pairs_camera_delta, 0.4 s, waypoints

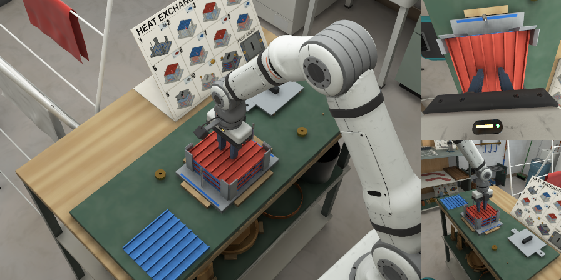R 45 24 1347, 1 59 80, -71 -56 42, 31. Base. Camera 2047, -1 -60 -80

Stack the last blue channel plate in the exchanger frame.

position x=-34 y=+16 z=-64 rotation rx=-0.1 ry=-0.2 rz=+0.1 | base forward=+1 left=+0 turn_left=+0.0
